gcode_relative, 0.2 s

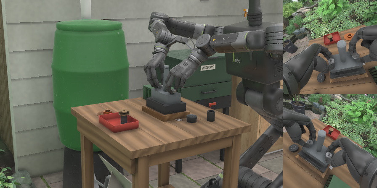R 532 -52 120, -8 33 -94, 98 21 0, 18, tips 15 31 124, 24 63 126, 7 64 125, -10 40 58, -21 40 52. L 531 46 120, 7 -33 -94, -98 -20 0, 18, tips 16 -30 124, 24 -62 125, 6 -63 125, -10 -41 58, -21 -40 53. Base. Camera 1424 1340 519, -48 -84 -26, -87 50 1

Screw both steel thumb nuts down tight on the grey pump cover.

T1 G91 G1 X0.1 Y0.4 Z0.1 A0.4 B-0.5 C-14.1 S2.9
T1 M100 (ring) 0.4 0.9 -0.4
T2 G91 G1 X-0.7 Y-0.2 Z0.1 A-0.1 B0.4 C-14.1 S3.0
